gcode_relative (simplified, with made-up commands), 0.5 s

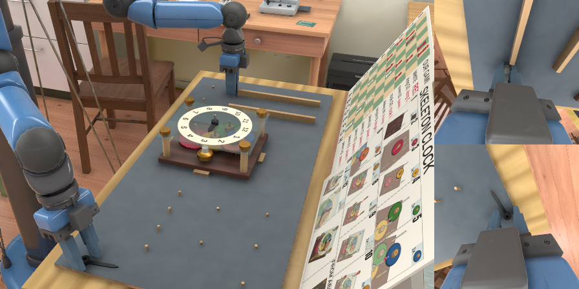R 403 -462 25, 25 -7 -96, -27 -96 0, 30. L 464 261 22, 0 0 -100, 0 -100 0, 14. Base. Camera 822 -965 685, -26 79 -56, 95 31 0

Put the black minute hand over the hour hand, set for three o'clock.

T1 G91 G1 X-0.3 Y0.6 Z-0.1 A0.5 B0.2 C0.0 S0.0
T2 G91 G1 X0.0 Y0.0 Z0.0 A0.0 B0.0 C0.0 S0.0
